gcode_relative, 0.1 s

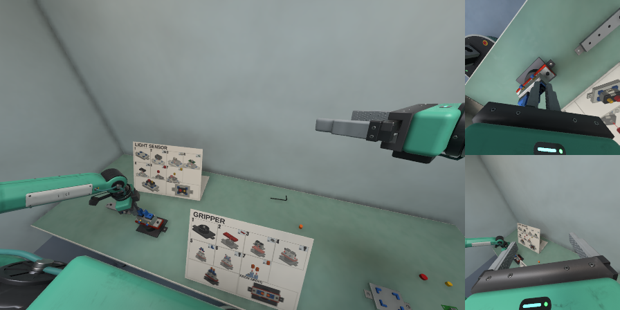R 436 -102 1507, 64 70 -32, 71 -69 -11, 110. L 387 549 991, 0 0 -100, 82 58 0, 13. Base. Head 15 40. Camera 136 24 1637, 74 20 -64, 26 -96 0

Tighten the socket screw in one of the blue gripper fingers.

T2 G91 G1 X0.0 Y0.0 Z0.0 A0.0 B0.0 C0.2 S13.4
